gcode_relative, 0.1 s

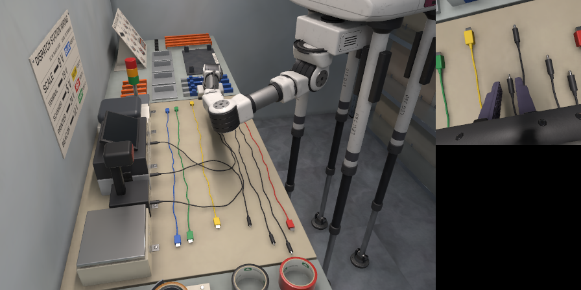R 432 -416 878, -13 -42 -90, -95 31 0, 23. Base. Camera 1073 865 1649, -38 -72 -57, -88 48 -2

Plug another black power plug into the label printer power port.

G91 G1 X0.0 Y0.0 Z-2.0
